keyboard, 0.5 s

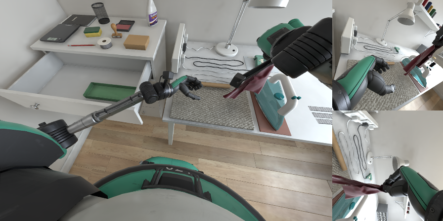R 326 225 315, 73 64 26, -19 -19 96, 0, tips 17 44 124, 21 54 127, 4 44 124, -13 47 122, -27 49 109. L 132 383 307, 87 44 -21, -24 1 -97, 50, tips 15 -14 124, 21 -79 126, 4 -80 125, -13 -80 122, -27 -81 109. Base. Camera 533, -2 87 49, 100 2 0

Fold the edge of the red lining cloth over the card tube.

L> d47 r6 s2 k1 q3 l3 x11 thumb 0 -5 0 index 0 6 0 middle 0 6 0 ring 0 6 0 little 0 5 0
